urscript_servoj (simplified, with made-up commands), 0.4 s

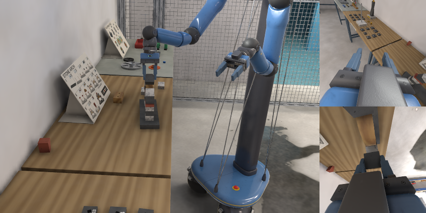R joints -15 41 65 16 -94 132, 673 5 244, 13 31 -94, -92 40 1, 44. L joints 22 -8 136 0 -60 0, 511 392 366, 86 35 -38, 38 -93 0, 62. Torso joints 832. Base. Camera 1339 1346 796, -43 -79 -43, -88 46 3
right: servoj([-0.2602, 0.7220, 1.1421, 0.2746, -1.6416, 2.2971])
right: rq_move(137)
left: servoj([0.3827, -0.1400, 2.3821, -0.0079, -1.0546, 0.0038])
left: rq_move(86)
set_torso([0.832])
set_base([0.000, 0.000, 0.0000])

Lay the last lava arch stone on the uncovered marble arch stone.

right: servoj([-0.2591, 0.7151, 1.1269, 0.2756, -1.6167, 2.2896])
right: rq_move(161)
left: servoj([0.3850, -0.1397, 2.3809, -0.0048, -1.0538, 0.0019])
set_base([0.000, 0.000, 0.0002])
